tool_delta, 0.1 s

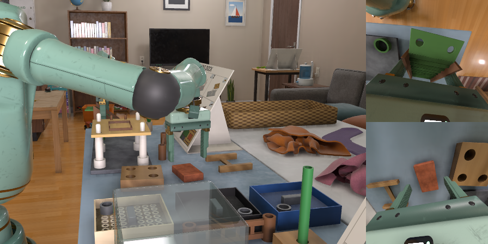R 13 301 968, 0 100 1, -93 0 -38, 83. L -296 297 1417, -1 100 0, -7 0 100, 80. Base. Camera 360, 0 21 98, 100 0 0

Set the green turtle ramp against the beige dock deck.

L500500484500500500490 B500500500
